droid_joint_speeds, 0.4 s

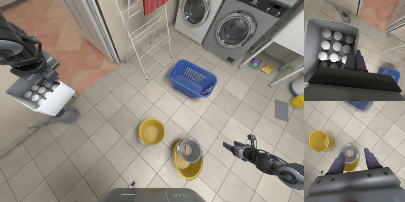R joints 32 106 -100 124 0 -16 -99, 210 -490 745, 37 4 -93, 11 -99 0, 60. L joints 153 41 -141 120 -84 15 31, 445 376 1123, 20 39 -90, 89 -45 0, 8. Torso joints 450. Base. Head 0 69. Camera 215 0 1477, 36 0 -93, 0 -100 0

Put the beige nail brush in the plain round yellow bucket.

[0.00, 0.01, 0.00, 0.00, 0.00, 0.01, -0.01, 0.36, 0.00, 0.00, 0.01, 0.01, 0.00, 0.00, 0.02, 1.00, 0.000, 0.139, 0.229, -0.407, 0.00, 0.00]
